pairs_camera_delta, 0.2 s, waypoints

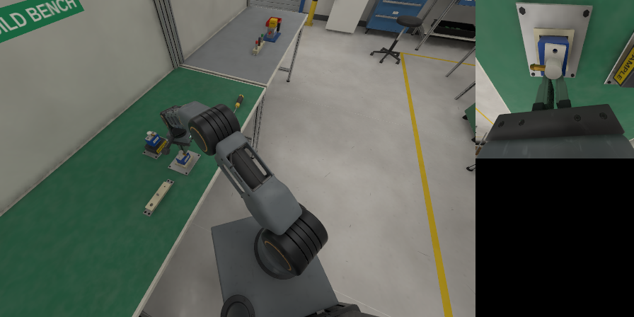R -250 -51 843, 0 58 82, -98 -15 11, 8. Base. Camera 737, 0 -57 -82

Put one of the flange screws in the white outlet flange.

position x=+0 y=+1 z=+1 rotation rx=+0.0 ry=+0.0 rz=+0.1 grip=+11 | base forward=+0 left=+0 turn_left=+0.0
